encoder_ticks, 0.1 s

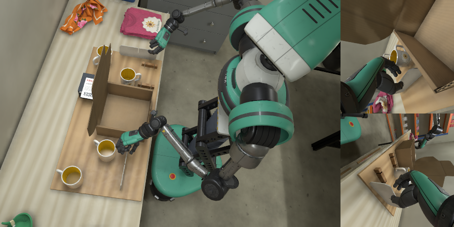R joints -13 76 -23 91 145 -36 -155, 386 -385 109, 64 4 -77, -6 100 0, 23, tips 15 28 124, 24 66 125, 6 65 125, -10 40 66, -21 39 60. L joints 4 28 -38 110 -21 -83 33, 411 216 113, 0 50 -87, -100 -1 0, 22, tips 15 -29 124, 24 -66 126, 7 -65 126, -10 -40 66, -22 -39 60. Torso joints 429. Base. Camera 394 569 1242, -12 -45 -88, -98 -11 19
1896,2912,1783,3078,3702,1635,281,23,15,28,124,24,66,125,6,65,125,-10,40,66,-21,39,60,2097,2366,1618,3294,1814,1105,2426,22,15,-29,124,24,-66,126,7,-65,126,-10,-40,66,-22,-39,60,429,0,0,2048

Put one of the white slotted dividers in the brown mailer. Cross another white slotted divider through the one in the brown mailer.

1917,2861,1791,3044,3631,1613,310,22,15,28,125,24,66,125,6,65,125,-11,40,66,-20,39,60,2088,2370,1618,3273,1813,1132,2439,22,15,-28,124,24,-66,125,6,-65,125,-10,-40,67,-20,-39,60,430,0,0,2048
